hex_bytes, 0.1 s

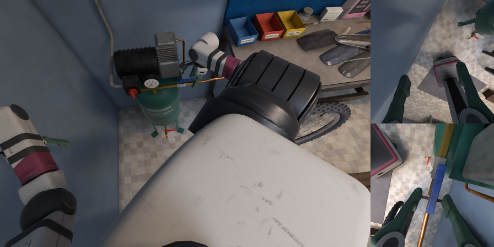R 43 651 500, -19 98 -1, -15 -2 99, 45. L -447 548 106, 3 100 -6, 59 3 81, 100. Camera 1436, 0 92 38, 100 0 0

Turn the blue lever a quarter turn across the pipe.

8008008008008008008C1800800800800800800000
